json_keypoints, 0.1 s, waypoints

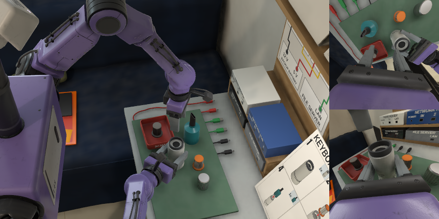R 450 236 74, 59 78 -19, 80 -60 0, 55. L 457 293 163, 0 0 -100, -39 -92 0, 54. Camera 356 -673 1314, 4 66 -75, 100 -5 1
{"right": {"points": [379.0, 142.2, 97.0, 420.1, 258.8, 74.3, 479.9, 213.7, 74.1]}, "left": {"points": [456.7, 292.4, 283.4, 442.5, 258.5, 163.3, 471.4, 326.8, 163.5]}}

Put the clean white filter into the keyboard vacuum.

{"right": {"points": [379.5, 142.2, 96.7, 424.2, 256.0, 74.0, 476.2, 216.9, 73.8]}, "left": {"points": [504.4, 240.4, 283.4, 489.7, 205.6, 163.4, 518.9, 274.7, 163.3]}}
